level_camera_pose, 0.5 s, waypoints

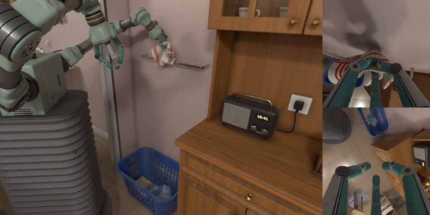R -171 176 757, 26 94 21, 96 -23 -16, 30, tips 0 -22 146, 20 11 146, -20 11 147. L 26 197 1379, 57 72 38, 75 -65 11, 1, tips 0 2 147, 7 -5 148, -11 -10 148. Camera 1400, 0 43 90, 100 0 0
R457544439526594521596477484030t500500500i500500500m500500500 L506549595557572538575435511001t500500500i500500500m500500500

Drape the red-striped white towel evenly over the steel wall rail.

R457544439526594521596477484029t500499500 L504546592562571533574433505028t500477484i471518475m527520479
